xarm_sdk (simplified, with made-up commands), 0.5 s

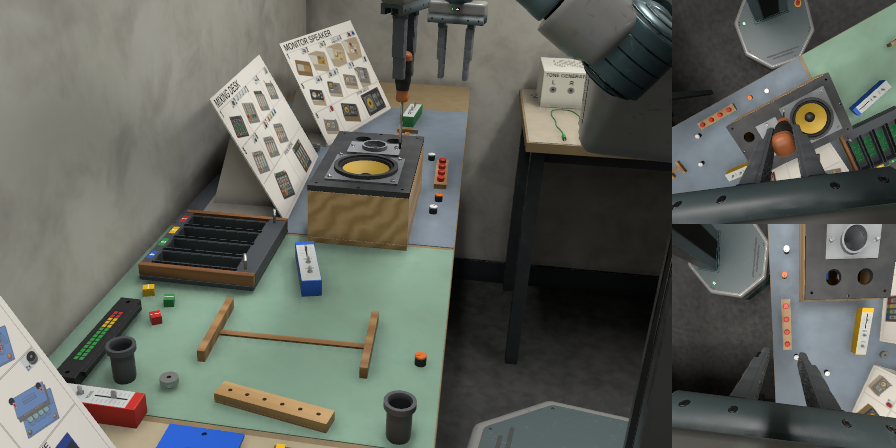R 444 -382 1032, 0 0 -100, 100 0 0, 46. L 486 -89 1098, 0 0 -100, 17 99 0, 29. Base. Camera 97 1354 1451, 31 -85 -42, -94 -35 1
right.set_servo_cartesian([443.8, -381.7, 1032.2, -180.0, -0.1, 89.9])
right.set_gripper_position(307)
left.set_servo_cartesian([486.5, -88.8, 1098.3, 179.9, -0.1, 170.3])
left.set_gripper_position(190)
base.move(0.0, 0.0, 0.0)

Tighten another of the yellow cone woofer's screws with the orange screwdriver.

right.set_servo_cartesian([443.8, -381.7, 1032.4, -180.0, -0.1, 89.9])
left.set_servo_cartesian([486.4, -88.9, 1098.7, 179.8, 0.3, 237.9])
left.set_gripper_position(0)
base.move(-0.1, 0.1, 0.0)
